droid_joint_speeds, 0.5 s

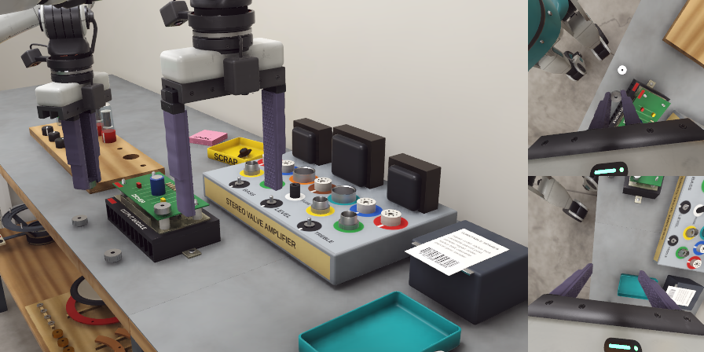R joints 125 29 -117 76 -59 90 -76, 528 -200 1017, 0 0 -100, 90 43 0, 108. L joints 109 40 -95 129 106 -86 58, 319 125 925, 0 -1 -100, 49 87 -1, 23. Torso joints 290. Camera 467 -850 1288, 14 92 -36, 99 -16 -3

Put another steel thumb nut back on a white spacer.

[0.00, 0.00, 0.00, 0.00, 0.00, -0.01, 0.00, 0.16, 0.13, 0.19, -0.22, -0.35, 0.01, -0.02, 1.59, 1.00, 0.002]
